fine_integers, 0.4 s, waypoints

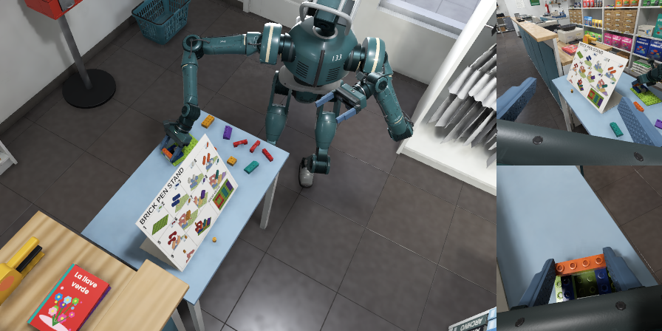R 491 -570 48, 53 -41 -74, -60 -80 0, 62. L 446 32 402, 63 -75 -20, -77 -56 -31, 110. Base. Camera 1392 -167 1447, -54 -4 -84, -15 99 5
49058,-57018,4789,25926,-8700,9955,6242,44610,3248,40188,18158,-12374,17259,11000,0,0,0

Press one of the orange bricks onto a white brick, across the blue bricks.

48941,-56974,4686,25950,-8705,9918,5399,44636,3205,40215,18160,-12379,17255,11000,-18,-10,0
